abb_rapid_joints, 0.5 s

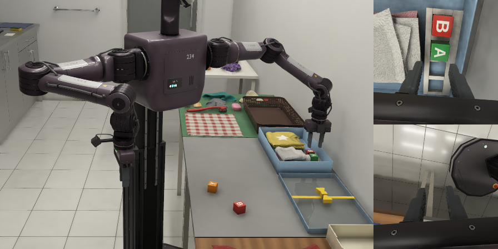R joints 92 95 -101 137 -84 -7 62, 282 -339 1011, 0 0 -100, -94 34 0, 30. L joints 86 87 -119 64 -58 14 -145, 312 675 897, 1 0 -100, 58 81 1, 40. Torso joints 830. Base. Camera 1364 -986 1705, -72 60 -37, 63 78 4
T_ROB_R: MoveAbsJ [92.2,94.8,-101.2,137.5,-84.0,-6.8,62.2], vmax, fine, tool0;
T_ROB_R: g_MoveTo 30.0;
T_ROB_L: MoveAbsJ [85.7,87.4,-119.5,64.2,-58.2,13.9,-144.6], vmax, fine, tool0;
T_ROB_L: g_MoveTo 39.9;
Set_torso [830.0];
Set_base [0.0,0.0,0.0];

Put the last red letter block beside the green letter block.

T_ROB_R: MoveAbsJ [92.2,94.7,-101.2,137.4,-84.0,-6.8,62.2], vmax, fine, tool0;
T_ROB_L: MoveAbsJ [87.6,93.2,-113.4,86.6,-64.2,1.7,-129.3], vmax, fine, tool0;
T_ROB_L: g_MoveTo 44.9;
Set_base [-0.1,0.1,0.0];
